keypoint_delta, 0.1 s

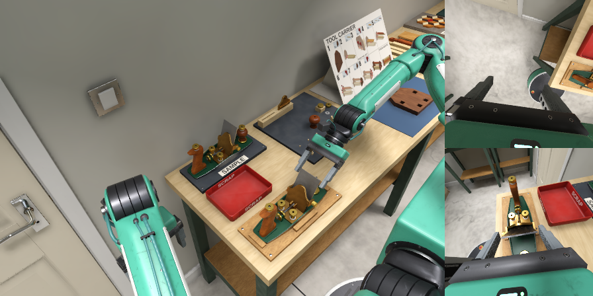R 206 773 666, -59 65 -49, -64 0 77, 85. L -189 634 337, 0 100 0, 72 0 70, 110. Base. Camera 894, -6 69 73, 100 9 0

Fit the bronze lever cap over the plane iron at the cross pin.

R517482515499500500499499500 L501500500499499500499499500 B500500500
